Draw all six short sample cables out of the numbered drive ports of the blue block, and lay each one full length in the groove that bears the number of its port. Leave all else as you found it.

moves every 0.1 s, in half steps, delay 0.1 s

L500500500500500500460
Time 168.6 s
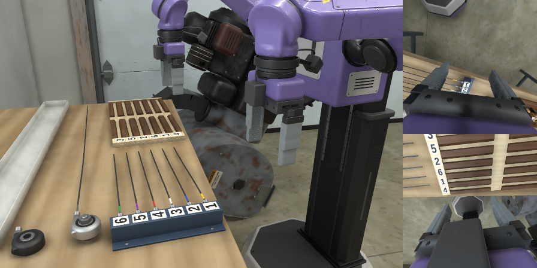C522 R478563485500600500463500593094e500482562 L528563383500600500537500407094e611505374

R501500504 L492504506500494500460
R503500510 L483508514502486499460
R508500522 L468514524502474499460
R511500535 L458518533504464499468
R516500547 L451520539504456499500
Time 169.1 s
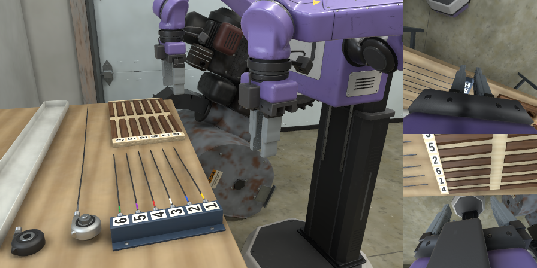C522 R478563487500600500463500593094e501482563 L524564385501600501545500411020e608502375

R520500557 L451520539504452499500
R522500566 L456520538504450499500
R521498568 L458518533504450499500e448480516
R523498570 L460518534506450498500
R524500569 L459518532506450498500
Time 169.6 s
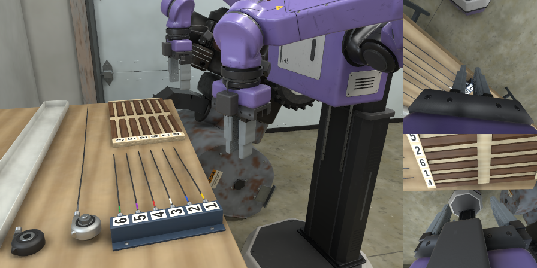C522 R482563499500600500463500593094e504482575 L515569393502600504573502432020e596494378

R523500567 L461518531504450499500
R523500567 L461518531504450499500
R523500567 L463518531504450499500
R524500569 L462518530506450500500e459494517
R524500569 L462518530506450500500e462496517
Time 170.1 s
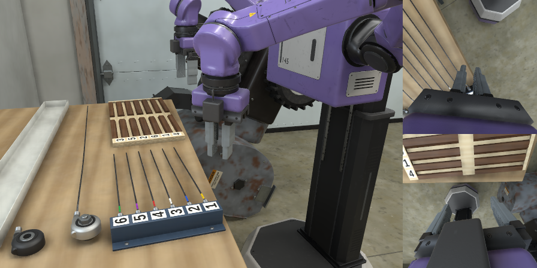C522 R487563515500600499463500593094e510484593 L506573400501600508594502466020e583490383

R524500569 L462520530504450499500e460498518
R523500567e533540572 L462522530504450499500
R523500567e529558575 L461526531506450498500
R521500568e528574573 L459530532504450499500
R521500568e531588573 L458536533506452498500
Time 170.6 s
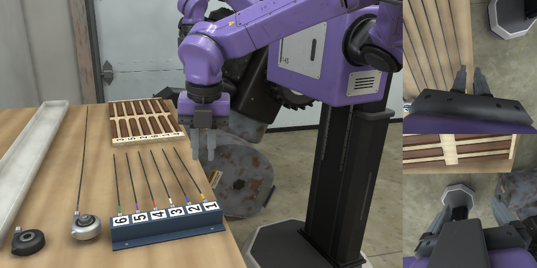C522 R492563529500600499463501593094e517494609 L497578406499599512600501502020e574490388

R522500566e533594566 L459544532504456499500
R521500558e530598556 L465552527504462499500
R518500545e522588542 L476552521503474500500
R512500532 L488544510
R507500520 L495528504
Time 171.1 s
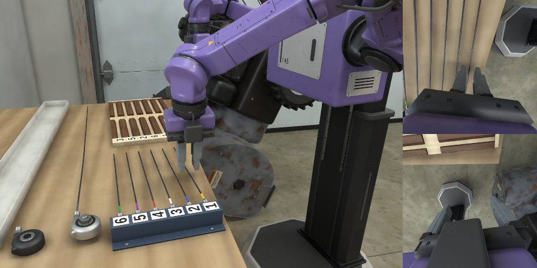C522 R496563540500600499463501593094e522511619 L491587412497599514597499526020e566492392

L500514500
L500504500
hold
hold
L500500500500500500480
hold
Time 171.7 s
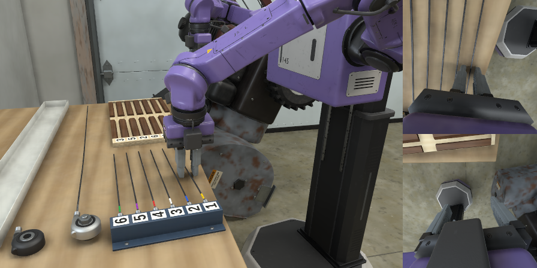C522 R497563542500600500463500593094e524516621 L491590412496599514596500527017e564493392

hold
hold
L498500501
L498500507
L496500517
L493498532
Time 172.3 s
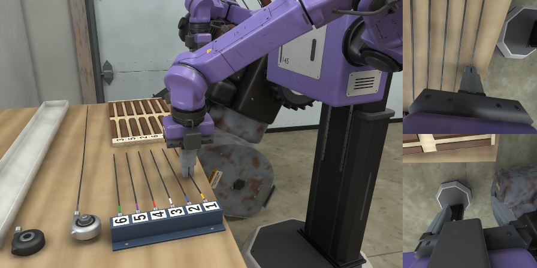C522 R497563542500600500463500593094e524515621 L491590412496599514596500527002e564493392

L488492544501500502500
L486474549507500502500
L487458543511500504500
L492452531511500504500e513492494
L496460520510500502500
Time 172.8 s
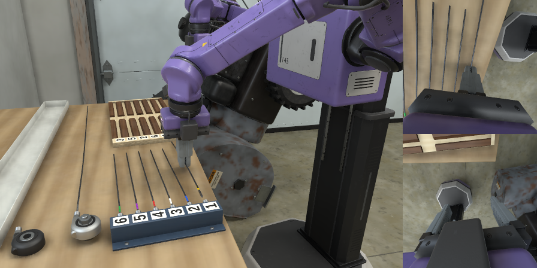C522 R496563542500600500463500593094e524515621 L488586420495599516596500527001e562491395

L498474510
hold
hold
hold
hold
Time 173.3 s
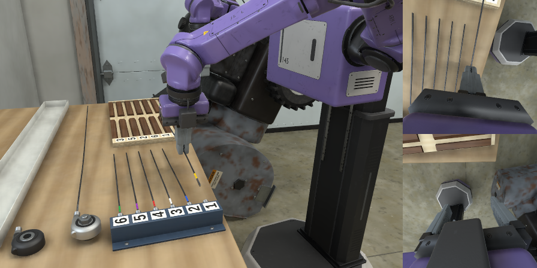C522 R496563542500600500463500593094e524515621 L488581422494598521596500527001e564491394

hold
hold
Le504512489
L501500502e508532472
Le513550460
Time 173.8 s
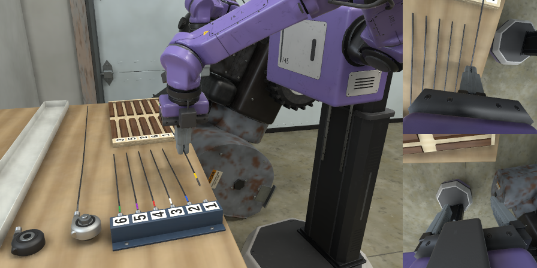C522 R496563542500600500463500593094e524515621 L488581423494598520596500527001e565492392

Le512564456
Le512568458
Le510572463
Le510572468
L500500503e506564476
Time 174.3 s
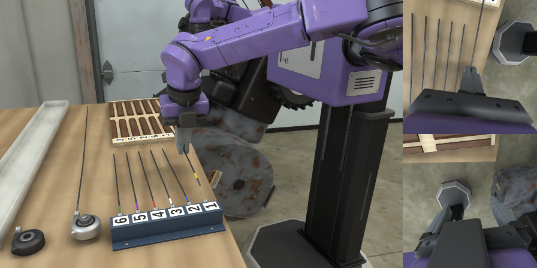C522 R496563542500600500463500593094e524516621 L488581423495598521596500527002e567506384

L495500515e495542491
L489498536e482516507
L479498565499500498500e460500527
L471498593500500497500e443492544
L465498616e429492558
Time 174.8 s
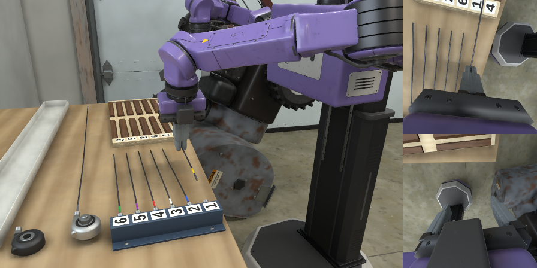C522 R497563542500600500463500593094e524515621 L485581431495598520596499527002e562511386

L461498630502500496500e423494570
L461496636502500496500e421484586
L459496637502500496500e424466605
L458496636502500496500e430458618
L458496636502498496500e435474621
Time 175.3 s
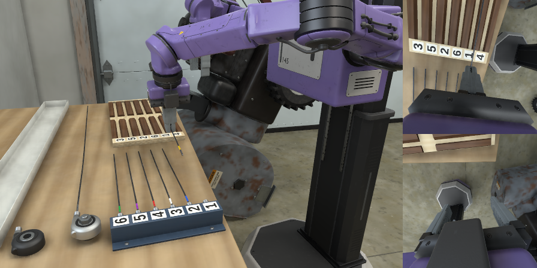C522 R496563542500600500463500593094e524515621 L476581459499598521596495527001e546506405

L458496636502498496500e441498619
L458496636502500496500e448518618
L458500636502500496500e455532623
L459502634e461542627
L462508625502500499500
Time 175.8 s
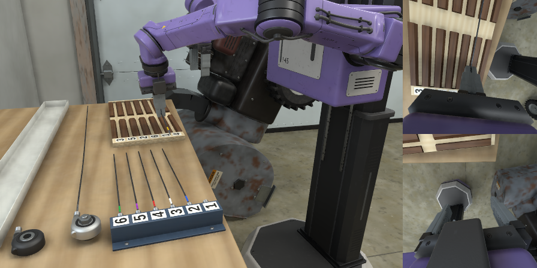C522 R496563542500600500463500593094e524515621 L468580484503598522596491527001e536508425

L467516609502500499500
L472524587
L479532565
L487534537e500550550
L495530515
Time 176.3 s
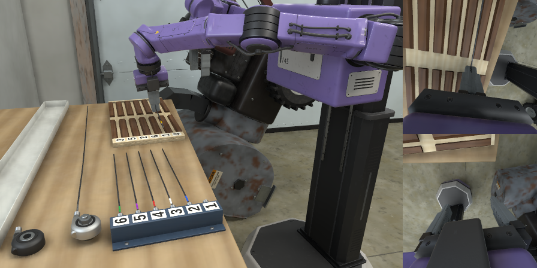C522 R496563542500600500463500593094e524515621 L462585505505597522596489527001e532521452

L497518503
hold
hold
L500500500
hold
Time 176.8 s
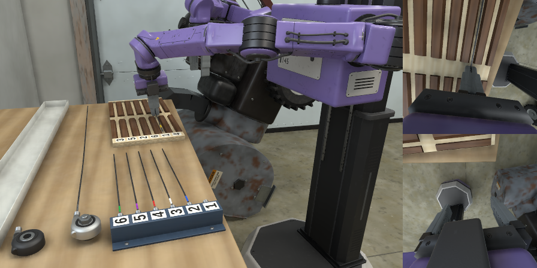C522 R496563542500600500463500593094e524516621 L461588506504597523596490527001e532523453

L502500499500500500510
L502500499500498500508
hold
hold
hold
L500488497
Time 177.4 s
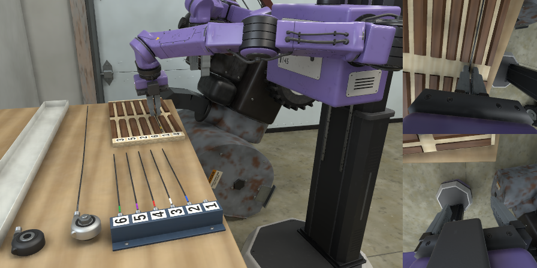C522 R496563542500600500463500593094e524516621 L462588506504597522596490528009e532523452

L501474492500502500511
L507462468
L514458436
L521464398498500501500e507448379
L529474373497500503500e518438369
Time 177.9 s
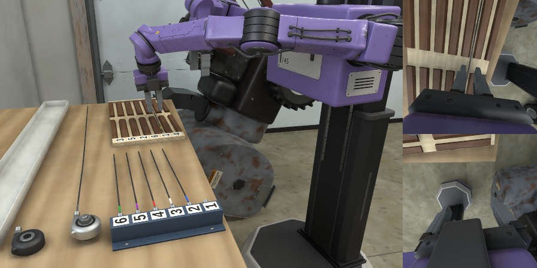C522 R496563542500600500463500593094e524516621 L462583502504597522596490527020e532518446

L533486359497500503500e530432375
L534492355497500503500e541422394
L534498355496500501500e546434406
L533500354494500502500e550452408
L533500354494500502500e552470406
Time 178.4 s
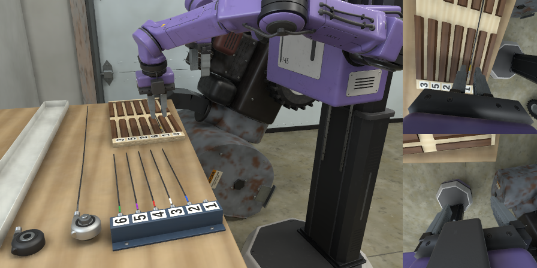C522 R496563542500600500463500593094e524516621 L469579474501598520596494527020e538504422

L533500351495500504500e554480406
L535500352e558488411
L535500352494500502500e561494417
L533502354494502502500e560500423
L531506355494502502500e558506429
